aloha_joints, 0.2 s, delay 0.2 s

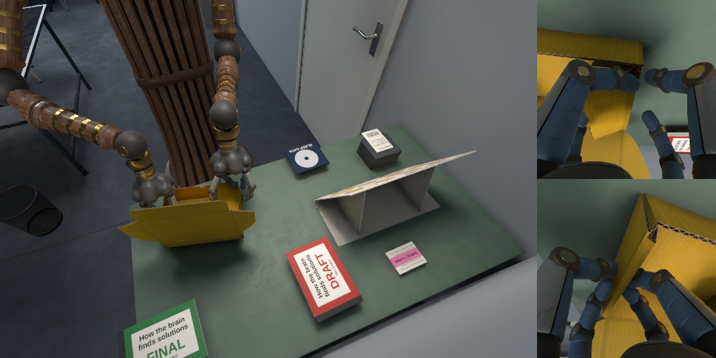R joints 62 42 -113 97 22 -68 6, 626 -192 48, 35 0 -94, 63 74 23, 17, tips 0 -27 172, 3 5 175, -9 10 170, -25 -14 173. L joints -25 7 8 95 0 -82 -37, 644 47 85, 31 -12 -94, -54 80 -27, 91, tips 0 47 179, 17 26 164, 28 -63 178, -48 0 179. Torso joints 554. Base. Camera 1153 -16 849, -55 21 -81, 38 92 -2
[-0.443, 0.114, 0.135, 1.651, 0.007, -1.431, -0.645, 0.47, 0.000, 0.047, 0.179, 0.017, 0.026, 0.164, 0.028, -0.063, 0.178, -0.048, 0.000, 0.179, 1.088, 0.740, -1.968, 1.701, 0.387, -1.191, 0.110, 0.08, 0.000, -0.027, 0.172, 0.003, 0.005, 0.175, -0.009, 0.010, 0.170, -0.025, -0.014, 0.173, 0.554, 0.000, 0.000, 0.000]

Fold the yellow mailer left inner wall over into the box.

[-0.468, 0.097, 0.127, 1.619, -0.050, -1.323, -0.490, 0.36, 0.000, 0.048, 0.179, 0.094, -0.031, 0.175, -0.023, -0.008, 0.156, -0.048, 0.001, 0.179, 1.082, 0.728, -1.969, 1.701, 0.394, -1.187, 0.117, 0.01, 0.000, -0.013, 0.164, -0.031, 0.000, 0.145, 0.000, -0.015, 0.152, 0.006, 0.000, 0.155, 0.552, 0.000, 0.000, -0.001]
